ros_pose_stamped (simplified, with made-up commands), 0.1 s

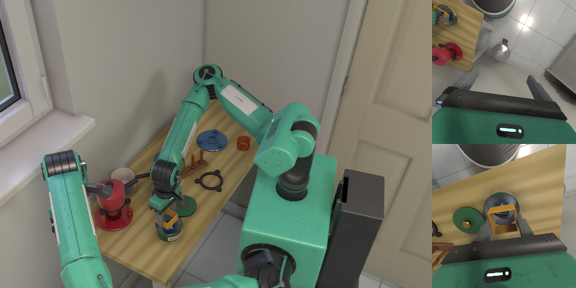R 445 -132 877, 0 0 -100, 35 94 0, 53. L 552 219 1201, 0 0 -100, 0 100 0, 110. Base. Camera 59 893 2193, 16 -73 -67, -97 -26 4
right_pose: {position: {x: 0.4452, y: -0.1320, z: 0.8771}, orientation: {x: -0.176, y: -0.984, z: -0.001, w: 0.000}}
right_gripper: {position: 0.0532}
left_pose: {position: {x: 0.5515, y: 0.2192, z: 1.2007}, orientation: {x: 0.000, y: -1.000, z: 0.000, w: 0.001}}
left_gripper: {position: 0.1100}
base: {forward: 0.0000, left: 0.0000, turn_left: 0.000}

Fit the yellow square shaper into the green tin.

right_pose: {position: {x: 0.4433, y: -0.1329, z: 0.8752}, orientation: {x: -0.174, y: -0.985, z: -0.002, w: -0.001}}
right_gripper: {position: 0.0493}
